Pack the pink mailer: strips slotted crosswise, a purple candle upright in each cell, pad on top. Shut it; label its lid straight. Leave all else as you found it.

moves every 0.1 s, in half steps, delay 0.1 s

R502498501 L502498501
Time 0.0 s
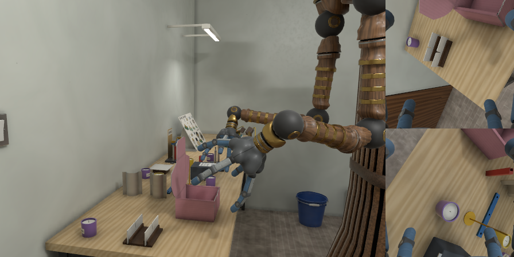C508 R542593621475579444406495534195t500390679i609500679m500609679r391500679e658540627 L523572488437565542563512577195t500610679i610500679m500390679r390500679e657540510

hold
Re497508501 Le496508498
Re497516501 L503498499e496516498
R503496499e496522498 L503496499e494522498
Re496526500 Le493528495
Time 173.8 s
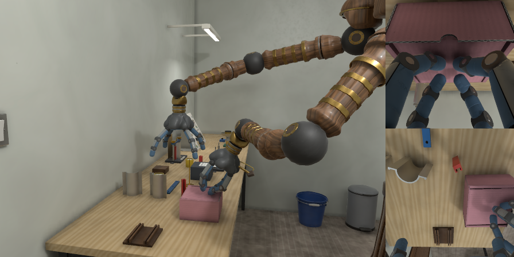C508 R489573588499600500555500416195t500370665i630500666m500630665r370500666e580472631 L519602546451587510545535418023t500520677i521499678m500477679r477500679e572534436

R528476568e524490540
R520482550e519492527 Lt500507504i503501501
R512488529 Lt500508504e495496502
R505494513 Li503501502
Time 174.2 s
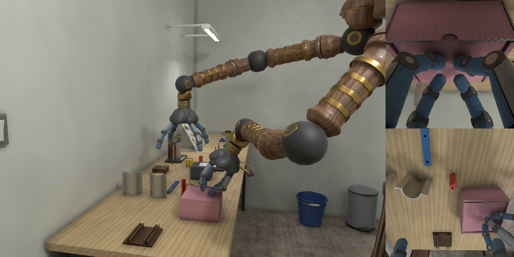C508 R493569600500600500555500416195t500370665i630500666m500630666r370500666e586469640 L519602546451587510545535418024t500521678i522500678m500477679r477500679e572534436

Lt500508504
Lt500508504
Lt500509504
Li503501501
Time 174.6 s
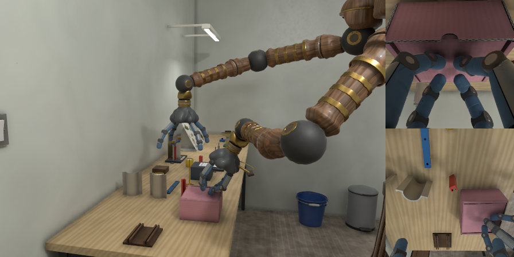C508 R493569600500600500555500416195t500370665i630500666m500630666r370500666e586469640 L519602546451587510545535418024t500521678i522501679m500477679r477500679e571534436

Lt500509504
R502498496 Li504500501
hold
R502498496 Lt500510505
hold
Li503500502
R503498499t500501501i498500501m500498501r502500501
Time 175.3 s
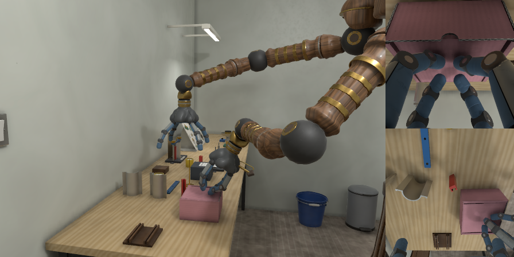C508 R493569600500600500555500416195t500370665i630500666m500630666r370500666e586469640 L519602546451587510545535418024t500521679i524500679m500477679r477500679e571534436

R511502509500500504500t500507505i493500505m500493505r507500505 L505492498t500511504
R525510523502500510500t500512509i488500509m500488509r512500509 L509472493i502500501
R543518542506500518500i488500509m500488509r512500509 L506454476501500503500i499500500
R559522555505500524500t500509506i487500508m500488508r513500508 L498444454t500496499i498500499
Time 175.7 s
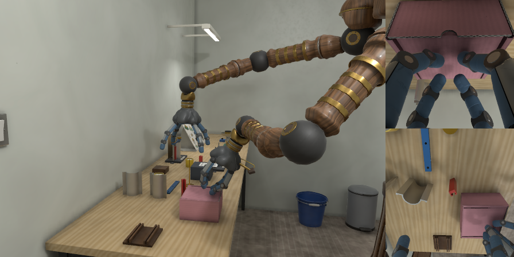C508 R498572605493600502554506416195t500381673i621500673m500620673r379500673e593469648 L520597544451586510545535418035t500532683i525500680m500477679r477500679e571533434

R569526563506500528500t500508505i486500506m500487506r514500506e593506580 L488444430503502503500t500492497e499478430
R572530567505500530500t500508505i486500504m500487504r513500504e599510576 L480448412503502503500t500492497i498500499e503472415
R572532567505500530500t500507503i489500502m500488502r511500502 L473450402503500503500e510470409
R570534566506500528500t500507501i490500500m500489500r511500500 L473450404503500503500t500498499e515470411
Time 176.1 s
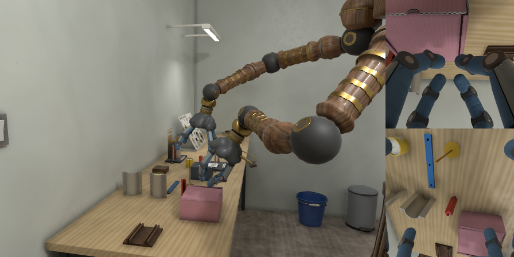C508 R512578620471595506551521417195t500390679i604500679m500605679r395500679e615471666 L516585527448585513543539419026t500524680i523500679m500477679r477500679e573528415

R570534566507500529500t500507500i488500500m500488500r512500500 L473450404503502503500e518466414
R570534566507500529500t500507500i488500500m500488500r512500500 L475450405503502503500e520464415
R571532569507500529500t500509500i488500500m500488500r512500500 L476452408503500503500e522464420
R571534569507500529500t500510500i488500500m500488500r512500500 L477454415501500503500
